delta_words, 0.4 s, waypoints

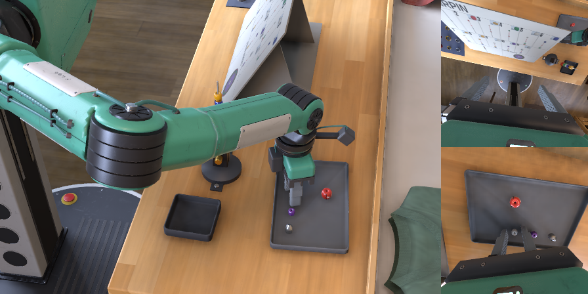R 102 1033 937, 1 100 0, 18 0 -98, 30. L -29 682 1262, 0 100 0, -16 0 -99, 110. Camera 1901, -2 70 72, 100 3 0

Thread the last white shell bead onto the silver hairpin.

R tipaway 0 close 18 L right 0 tipaway 0
